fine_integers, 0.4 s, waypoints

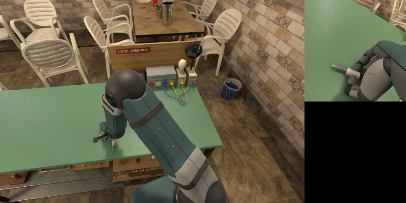R 492 317 -4, -4 34 -94, 99 15 1, 3, tips 18 33 106, 18 58 108, 7 43 71. Base. Head -15 49. Camera 15 152 769, 64 -17 -75, -26 -97 0
49215,31712,-394,-18598,-21776,-3419,263,1766,3313,10617,1831,5820,10776,667,4331,7071,0,0,0,-2628,8484

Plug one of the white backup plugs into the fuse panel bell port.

49189,31882,-497,-19245,-19554,-5406,172,1790,3434,10524,1930,5526,10671,665,4333,7085,0,-1,-5,-2632,8482
